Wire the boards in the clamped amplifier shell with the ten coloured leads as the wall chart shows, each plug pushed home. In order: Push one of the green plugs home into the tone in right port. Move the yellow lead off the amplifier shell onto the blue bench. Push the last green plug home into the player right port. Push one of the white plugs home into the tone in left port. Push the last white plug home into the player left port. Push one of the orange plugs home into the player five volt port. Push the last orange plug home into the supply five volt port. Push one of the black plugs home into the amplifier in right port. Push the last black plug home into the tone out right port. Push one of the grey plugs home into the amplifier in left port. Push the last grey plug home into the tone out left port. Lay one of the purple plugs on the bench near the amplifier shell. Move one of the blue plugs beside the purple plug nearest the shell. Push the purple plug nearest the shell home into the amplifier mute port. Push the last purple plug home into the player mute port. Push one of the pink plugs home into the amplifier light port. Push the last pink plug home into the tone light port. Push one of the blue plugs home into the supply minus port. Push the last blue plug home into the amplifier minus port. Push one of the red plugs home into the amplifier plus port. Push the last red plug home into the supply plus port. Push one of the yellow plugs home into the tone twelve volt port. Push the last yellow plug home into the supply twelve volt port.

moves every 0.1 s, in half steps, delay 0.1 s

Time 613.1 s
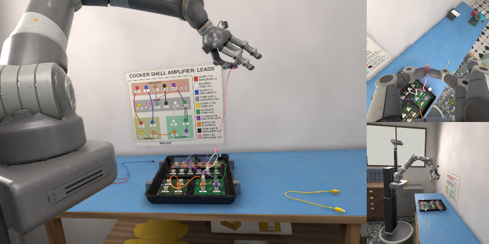C511 R554486461561575526551488415004t500484658i530595677m500511660r470594676e418427406

R625500459503504503500e610518519
R618502461504510506500
R610508464505516510500
R602524470507522517500
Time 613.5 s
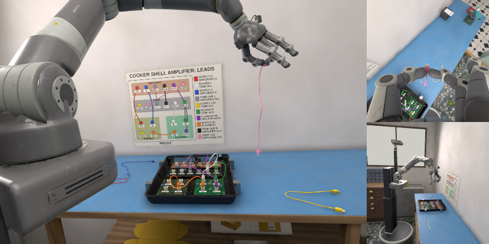C511 R581486451559577523546491412004t500484658i530595677m500511660r470594676e441433413

R592544473509530522500
R583566474512536525500
R569584478514538526500
R557596482513540528500
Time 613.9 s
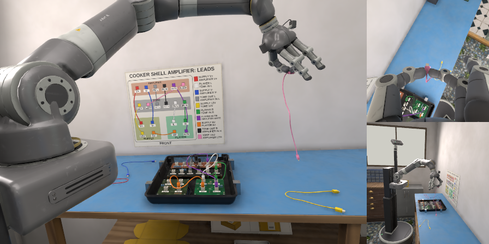C511 R601498445549586516524504403004t500484658i530595677m500511660r470594676e468443413

R544604488515542529500
R528604493515544531500
R510600501515544531500
R486592514517544529500
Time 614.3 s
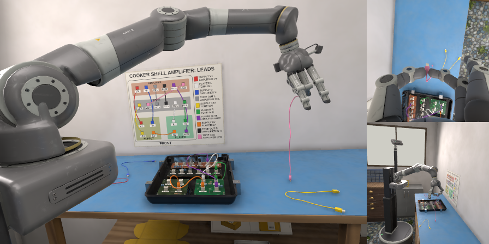C511 R609521443532594511488516402004t500484658i530595677m500511660r470594676e490459408

R463584527520546528500
R440572543518546532500
R425564552515546535500
R419558556514548539500
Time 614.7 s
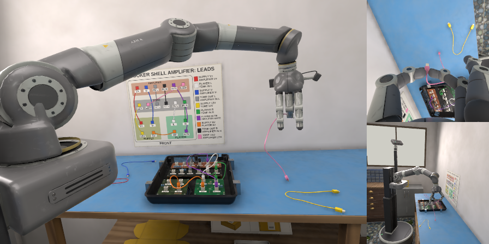C511 R599539450513598516450521416004t500484658i530595677m500511660r470594676e496468407

R412554558513548541500
R410552557514546539500
R409552559515544537500
R409552559513542534500
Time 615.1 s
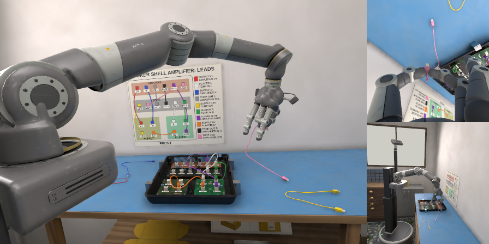C511 R579552463492596526418509443004t500484658i530595677m500511660r470594676e493469410

R409556559514542532500
R410560557515542531500
R411562555513538530500
R413560554512534527500
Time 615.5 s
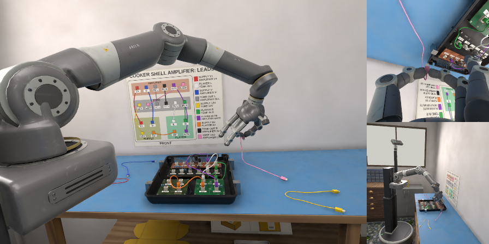C511 R558565477480589541404491473004t500484658i530595677m500511660r470594676e486468416

R418560552511532523500
R424560547509526518500
R430558543506518513500
R442554537506510508500
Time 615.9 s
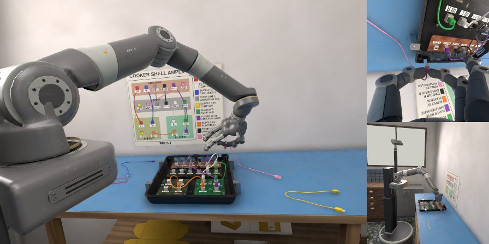C511 R540578488477582552403477494004t500484658i530595677m500511660r470594676e480469421

R457550527
R471544517
R481534510500500500500t500509495i500499500m500488493r500499501
R492524504t500506497m500492496
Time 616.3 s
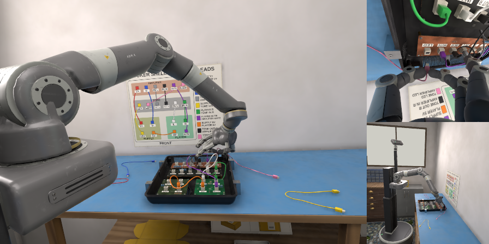C511 R532589494476581554403474496004t500484658i530595677m500511660r470594676e476473424

R497516501
R500508500
R500504500r500501500
hold
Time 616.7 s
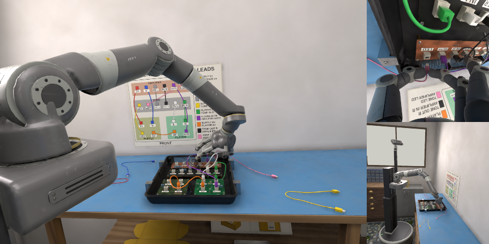C511 R531592494476581554404474496004t500484659i530594676m500511660r470594677e476476425

hold
Rt500507496i500501500m500490495
hold
R501502498t500509495m500488493
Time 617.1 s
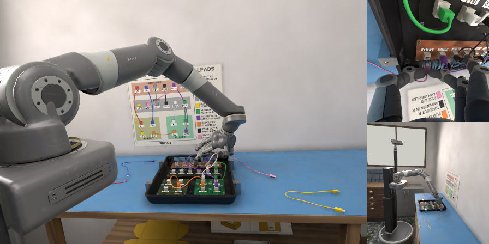C511 R531592494476581554404474496004t500484659i530595676m500511660r470595677e476476425

R501508498499502496500t500506496i500499500m500491495r500499500
R500512500500504494500
R498514499t500507496
R499512497499502497500t500508496m500489494r500501499
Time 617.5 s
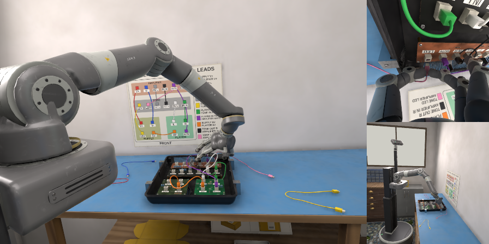C511 R531594494479581554403476498004t500484659i530596676m500511660r470594677e475476426

R499506496491502497500t500509495m500487493
R498498495483504494500t500508496m500489494
R498494495481504493500t500507496i500498501m500490495r500499500
R498494493481504493500r500500501
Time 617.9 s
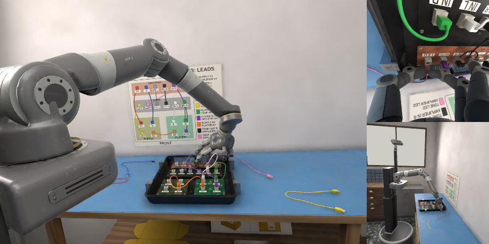C511 R531595493482586547402479502004t500484659i530595676m500511661r470594676e472476427

R501496492481504493500m500491495
R498496493481504493500
R496498494479502493500r500499500
R496498492481502493500r500500499
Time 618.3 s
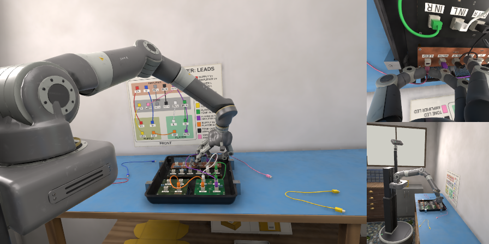C511 R531594491487593535402484507004t500484659i530594676m500511661r470595677e466476430

hold
Ri500501500m500490494
Rm500491495
hold
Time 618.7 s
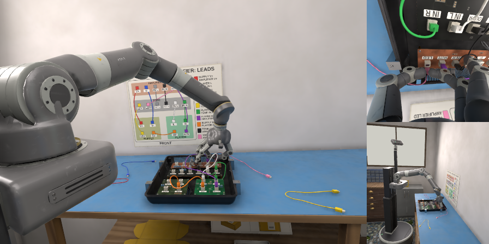C511 R530594490490595529401487509004t500484659i530594676m500511661r470594676e462477432

hold
R501494503496500499500i500499500
R501488504
R497484501497502497500
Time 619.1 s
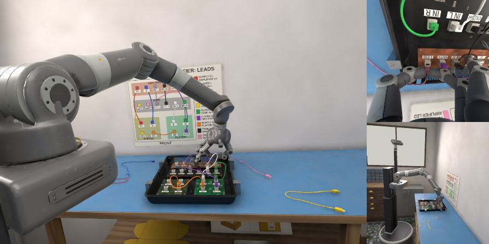C511 R531593490490596528401487509004t500484659i530594676m500511661r470595676e462477432

R498482495497504490500
R495488490498502489500
R494496487498502489500m500490494
R498500489m500491495
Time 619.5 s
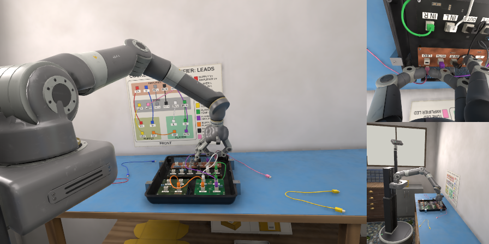C511 R530590489497596526401494511004t500484659i530594676m500511661r470595676e457474433

hold
hold
hold
R500506500
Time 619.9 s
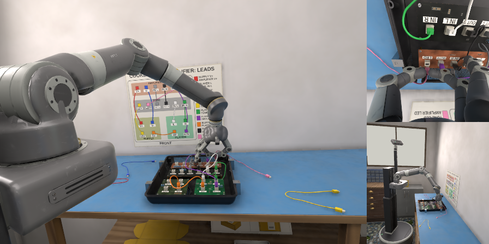C511 R530590488499597526401496511004t500484659i530594676m500511661r470595676e454473433

R502510501
R502512501
R500510500
R498506499
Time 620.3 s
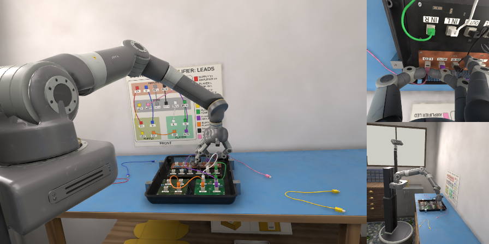C511 R530592488499597526401495511004t500484659i530594676m500511661r470595676e455474433

R500506500
R500508500
Rt500508496m500489494
Rt500509495m500487493
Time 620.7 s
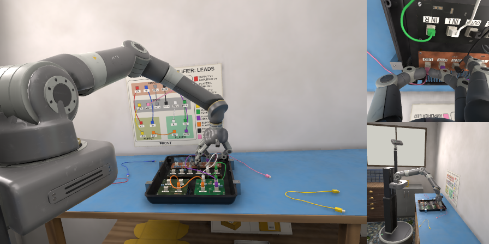C511 R530593488499597526401496511004t500484659i530594676m500511661r470595676e455475433

Rm500486492
Rt500511494m500484491
Rt500512493m500483489
Rm500482489
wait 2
R500502500
R498500499
hold
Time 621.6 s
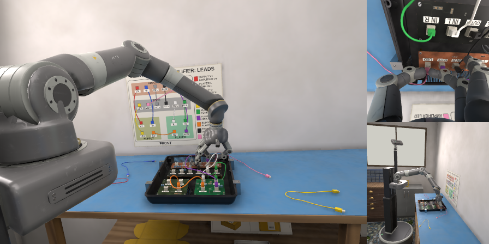C511 R530593488499597526401496511004t500484659i530594676m500511661r470595676e455475433

R497500501
R497502501t500509494m500486492r500499501
R498504499t500508495m500488493
R498506499t500509494m500487492
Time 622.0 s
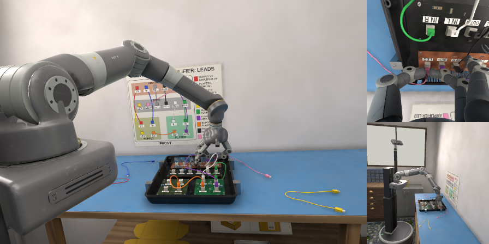C511 R530593488499597526401496511004t500484659i530594676m500511661r470595676e455474433

Rt500510494m500485491
Rt500511493m500483490
Rt500512493m500482489
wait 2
R499506502489500500500
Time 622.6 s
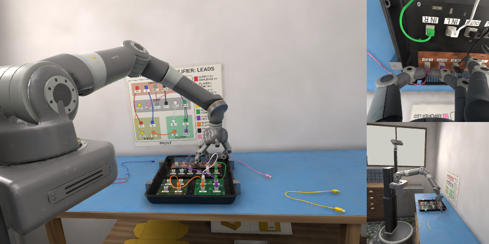C511 R530593488499597526401496511004t500484659i530594676m500511661r470594677e455474433

R499506502477500500500
R497508501472500501500
R497508501472502501500
R498510499477502500500
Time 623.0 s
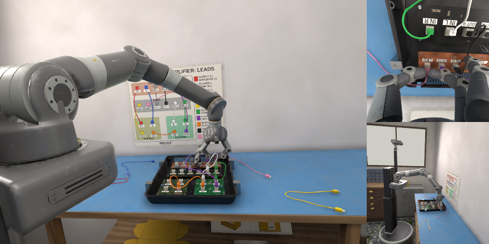C511 R530593488498599513401497512004t500484659i530594676m500511661r470594677e455479435

R500512500484500498500
R499512497490500499500
R499510497496500501500
hold
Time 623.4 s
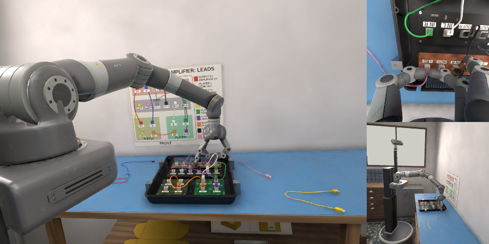C511 R530593488499600501401499513004t500484659i530594676m500511660r470594677e456485435

hold
R498514495t500517489i500501500m500475483r500501499
R496516494t500518488m500473481
R496520494
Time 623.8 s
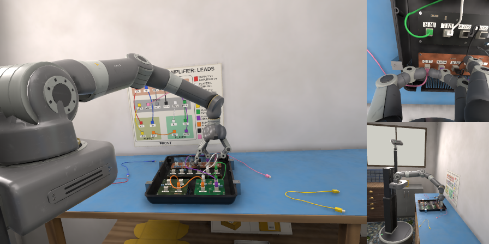C511 R530593488499600501401499513004t500484659i530594676m500512660r470594677e456485435

R497520497
R497522497
R497522497i500499500
Rr500499501
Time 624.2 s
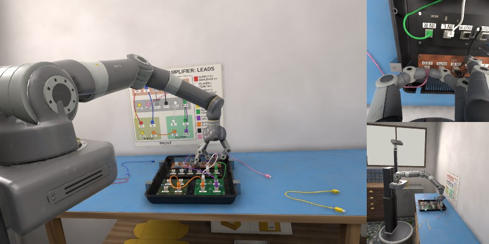C511 R529594488499600501401499513004t500484658i530595676m500512660r470595676e456485435

hold
hold
R498508499t500516489i500503499m500475483r500502499
R500498500500500500500t500509494i500514493m500486491r500514492
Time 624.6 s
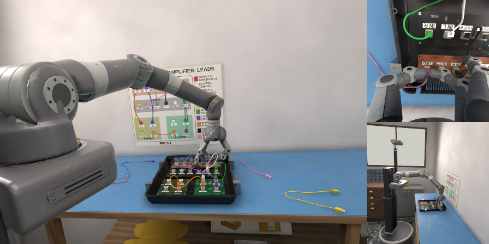C511 R529595488499600501401499513004t500484659i530594676m500512661r470595676e456485435

R502496501t500500498i500519489m500500498r500517491
Rt500498499i500521487m500504499r500522486
R501492498t500491500i500518487m500511499r500519487
R501488498499500497500t500491500i500512491m500512500r500514489
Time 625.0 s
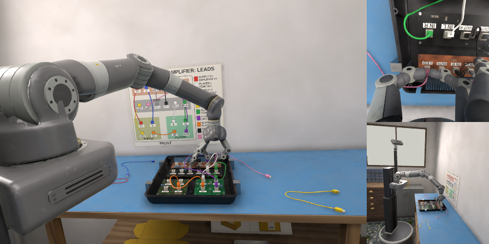C511 R530594488499600501401499513006t500484658i530614665m500513659r470614665e456485435

R502480494498500489500t500494500i500508494m500511500
R503470491497500478500
R504458489496500465500m500500501r500501499
R505450487493500453500m500497500
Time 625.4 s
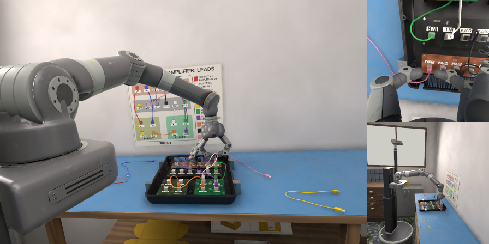C511 R531589486511599500401511513025t500476658i530624658m500525659r470625657e449482436

R504444489492502444500
R505440491491500442500i500502498
R506436494490496450500m500499500r500499501
R509440493492492463500
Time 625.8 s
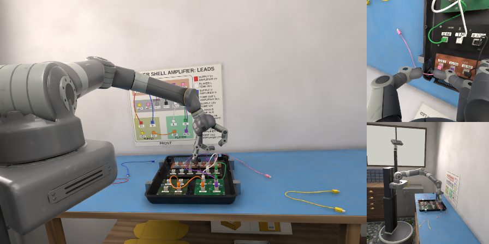C511 R532576484548588495413548511022t500476658i530623659m500522660r470625656e422483438

R519452490490484481500
R527466484485476499500i500503497
R539486480480468514500
R547500474473460522500
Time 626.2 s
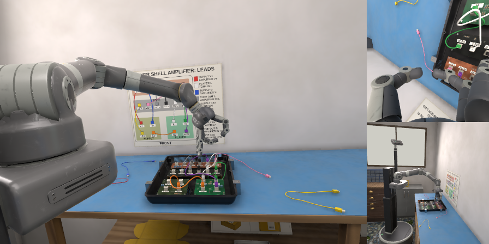C511 R537566481556583495417556493022t500476658i530623659m500521660r470625657e414483437

R552508472468456525500
R554510474466456524500
R554510472463458521500
R554508472462460516500
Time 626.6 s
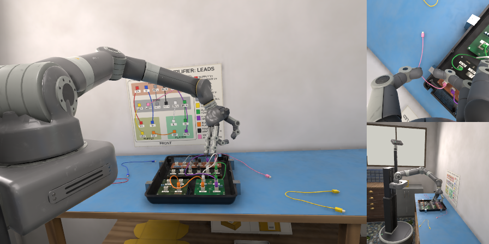C511 R548568475543590489418534453022t500476658i530622659m500521660r470625657e433476437

R554510474462462512500
R552510474462464506500
R550512473461464501500
R550514473463466498500
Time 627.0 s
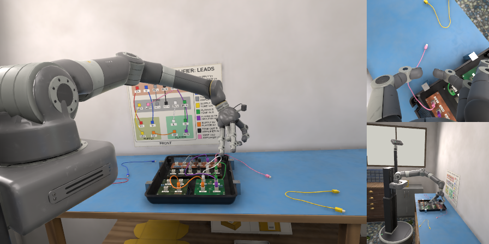C511 R559570469541588476432511427022t500476658i530622659m500521660r470625657e449482437

R545520474467472493500
R540530478474476491500
R531544485482482491500
R523556489488488492500
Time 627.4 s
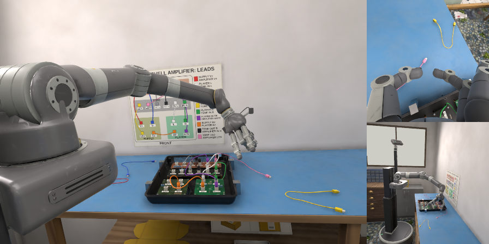C511 R570576463551578464453491412022t500476658i530622659m500521660r470625657e454493437

R513562492494494494500
R506560496
R503546497500498500500
R503534499
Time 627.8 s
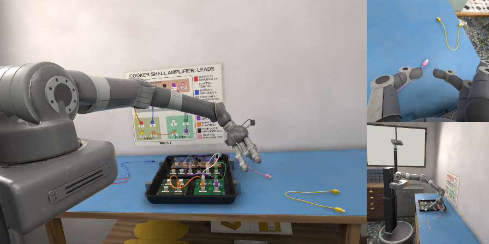C511 R573589461555575463456488411022t500476658i530622659m500521660r470625657e456504436

R500520500
R500508500
hold
hold
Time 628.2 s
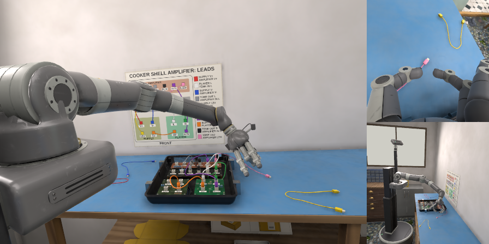C511 R573592461555575463457488411022t500476658i530622659m500521660r470625657e457507436

R503504499502500501500
R508510496504502501500
R513518492508502503500
R519524488509502503500
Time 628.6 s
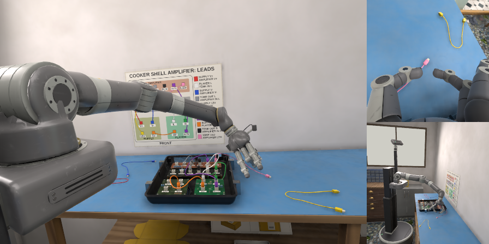C511 R574594461554576464456489411022t500476658i530622659m500521660r470625657e458508436

R524528485511502504500
R524532487513502507500
R521530488511502504500
R516526491508502503500
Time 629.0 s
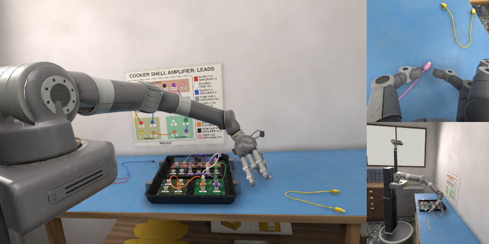C511 R579601458551581470454495411022t500476658i530622659m500521660r470625657e463508434

R511520493504500501500
R507514498
R503510499502500501500
hold
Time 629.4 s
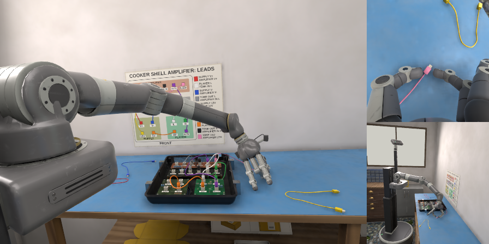C511 R581604457550582471454497411022t500476658i530622659m500521660r470626656e467510432

R501506498
Rr500497502
Rr500497503
Rr500496503
Rr500496504
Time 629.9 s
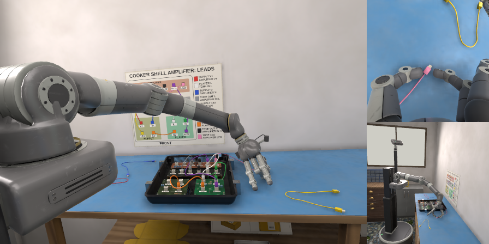C511 R581605457549582471454496411022t500476658i530622659m500521660r470627655e468510432

hold
Rr500495504
R503504499
Rr500495505
R503504497
R503504497r500494505
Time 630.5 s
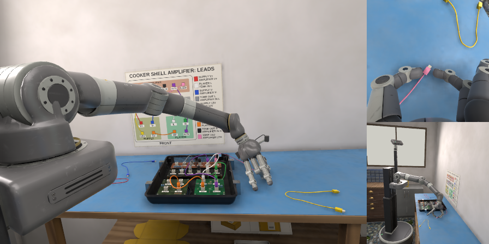C511 R581605457549582471454496411022t500476658i530622659m500521660r470626655e468511432

Rr500494505
Rt500504500i500502498m500496500r500496503
Rt500505500r500498502
Rm500495500r500498502
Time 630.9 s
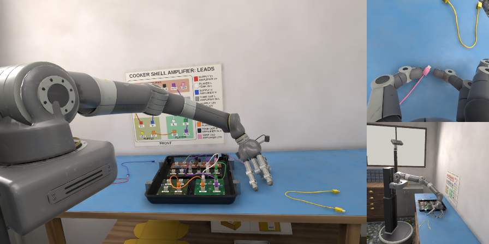C511 R581605456549582471454496411021t500477658i530622659m500521660r470626655e468510431

Rt500504500i500503497m500495500r500498502
Rt500503500m500495500
Rt500499500m500499500
Rt500500498i500502498m500496497r500495505
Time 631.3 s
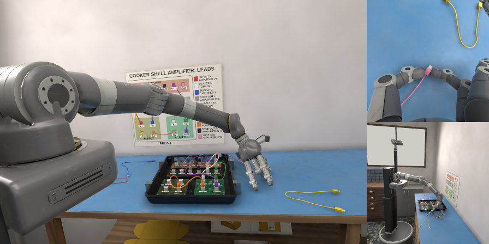C511 R582605456549582471454496411012t500481658i530621660m500516661r470627654e468510432

Rt500501498i500499500r500493506
Rt500503499i500498501m500495498
Rt500503499i500498502m500496499r500493507
Rt500503499i500499501m500496499r500493506
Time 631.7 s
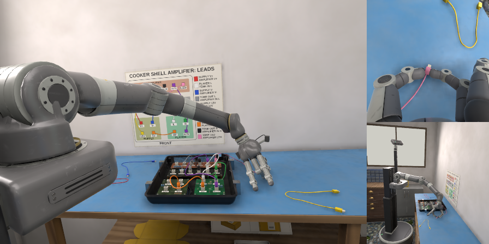C511 R581605456549582471454496411008t500482657i530616664m500513658r470626655e468510432

R502500501t500504499i500499501m500495499
R502494501i500498502m500494498
R502482501t500505498i500496503m500493497r500493506
R502472501t500506497i500496503m500492496r500493506
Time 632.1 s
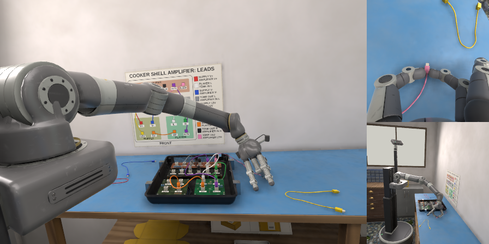C511 R582604456549582471454496411005t500483657i530614666m500511659r470624657e468510432

R500470500t500506498i500496503m500493497r500492506
R500476500t500504498m500496498r500492506
R499486502501500498500t500503499i500499500r500492506
Ri500501499m500496498r500492505
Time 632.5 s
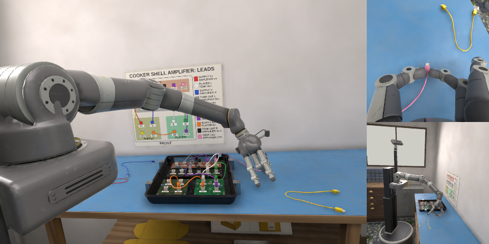C511 R582598456550582472454498411005t500484658i530609669m500512659r470615665e466506433

R500500500i500503498r500492505
Rr500494504
Rr500495503
hold
